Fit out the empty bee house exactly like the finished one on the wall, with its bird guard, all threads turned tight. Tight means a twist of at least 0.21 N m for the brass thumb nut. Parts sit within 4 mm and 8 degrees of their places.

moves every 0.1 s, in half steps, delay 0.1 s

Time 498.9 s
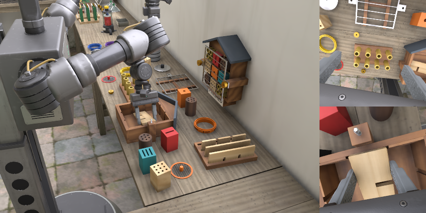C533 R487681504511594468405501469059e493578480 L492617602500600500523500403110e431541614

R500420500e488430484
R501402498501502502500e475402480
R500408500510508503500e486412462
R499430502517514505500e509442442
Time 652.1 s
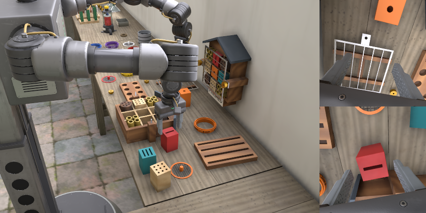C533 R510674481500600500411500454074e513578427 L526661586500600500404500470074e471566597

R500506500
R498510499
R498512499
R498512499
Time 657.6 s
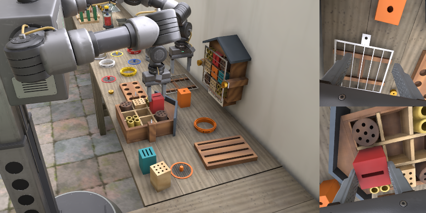C533 R497667523500600500406500466051e502570469 L527661586500600501404500470074e471566597

R500552500e497534510
R498548499e495528509
R500532500
R500516500
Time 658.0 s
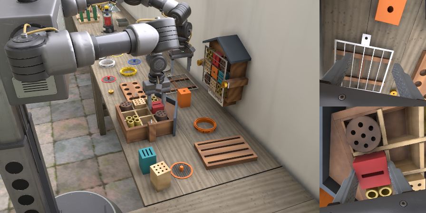C533 R497676524500600500406500466051e502576471 L527661586500600500404500470074e471566597

R500504500
hold
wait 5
R498500499500500500510
R498500499500500500505
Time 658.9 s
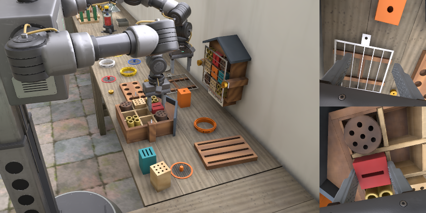C533 R497677524500600500406500466051e501577471 L527661586500600501404500470074e471566597

hold
R500498500
R500488500
R500470500
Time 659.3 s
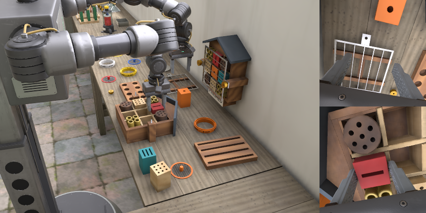C533 R497676524500600500406500466056e502576471 L527661586500600501404500470074e471566597

R500452487
R501440463500498500500
R503450434500496500504
R504476409500494500500
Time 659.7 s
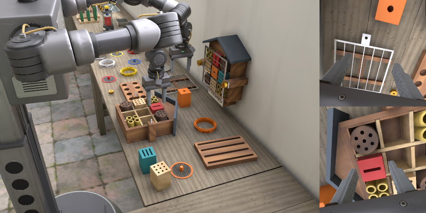C533 R497665516501600500406501465060e505568463 L526661586500600500404500470074e471566597

R506494395500494500500e532482407
R505500393499494502500e526486408
R505500395499494502505e519490408
R504502397500494500500e517494403
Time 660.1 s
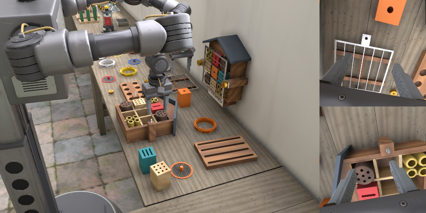C533 R498665494500600500408500461065e511565442 L527661585500600501404500470074e471566597

R505500395500494500500e511492401
R503500394
R503500394498496501504
R505500395498494499500
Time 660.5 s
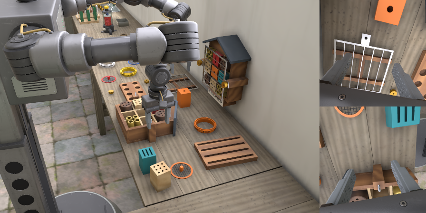C533 R499665471500600500410500457069e512564421 L527661585500600501404500470074e471566597

R506500397500494500503
R504500397500494500500e479494396
R505500395500494500500e472492393
R505500395498494499500
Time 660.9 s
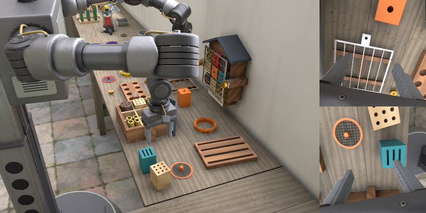C533 R500665449500600501412501453072e508563397 L527661586500600501404500470074e471566597

R504508403498494499504
R502528417e464532412
R503540442499498502500e472548435
R502542473
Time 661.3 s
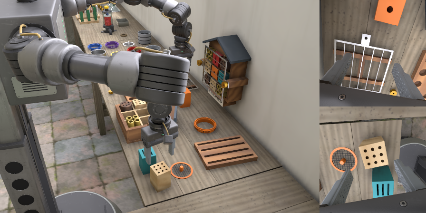C533 R501669431500600501413500450076e501569379 L526661585500600501404500470074e471566597

R502532494
hold
R499502502
hold
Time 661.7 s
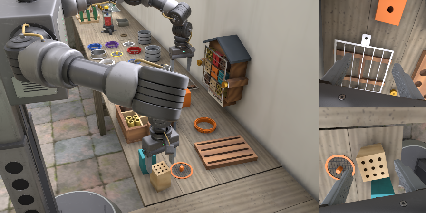C533 R501674431500600500413500450076e501573378 L527661586500600500404500470074e471566597

R498500499
R500502500500500500487
R499506502
R499510502
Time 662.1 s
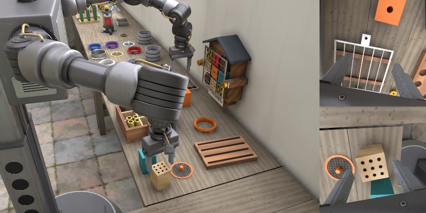C533 R501674431500600500413500450063e501573379 L527661585500600501404500470074e471566597

R498512499
R498512499
R500510500
R500510500
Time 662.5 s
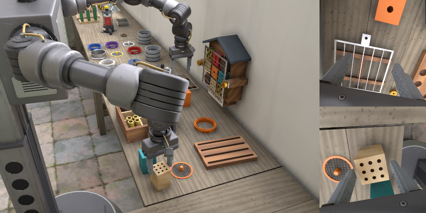C533 R501677431500600500413500450063e501575379 L527661585500600501404500470074e471566597

R500512500
R500512500
R500508500
R500504500501500498500
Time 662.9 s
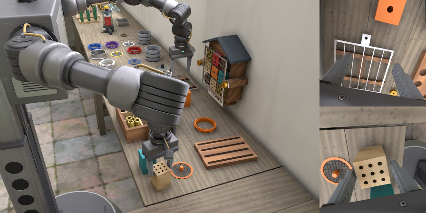C533 R501679431500600500413500450063e501577379 L527661585500600501404500470074e471566597

hold
hold
hold
R500500500500500500460
R500500500500500500460
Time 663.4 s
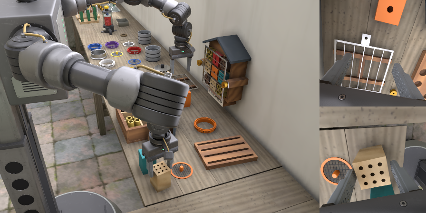C533 R501679431501600500413501450063e501577379 L527661586500600501404500470074e471566597

R500500500500500500460
R498500499500500500460
R498500499500500500490
R500500500500500500490
R500490500500500500490
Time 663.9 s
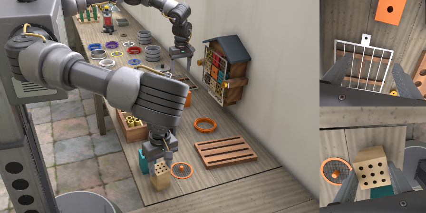C533 R501679431501600500413501450051e501577379 L527661586500600501404500470074e471566597

R500468500
R500440500
R498410499e492432491
R496394507
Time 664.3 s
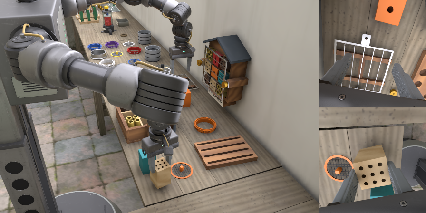C533 R501671430501600500413501450051e500568377 L527661585500600501404500470074e471566597

R492390519
R483408541499502502500
R472444571499504502500
R463478595499506502500e543472607
